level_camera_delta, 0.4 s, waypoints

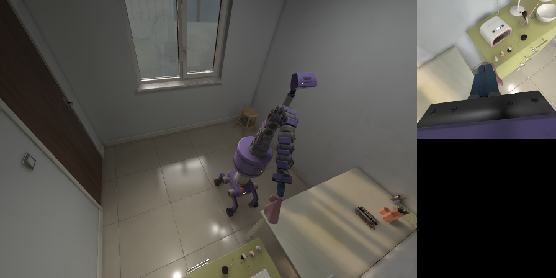R 520 883 447, -5 66 -75, -100 0 7, 2. Base. Camera 2090, 7 71 70, 100 -10 0

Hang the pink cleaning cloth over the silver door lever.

R499500500500500500498 B477413459
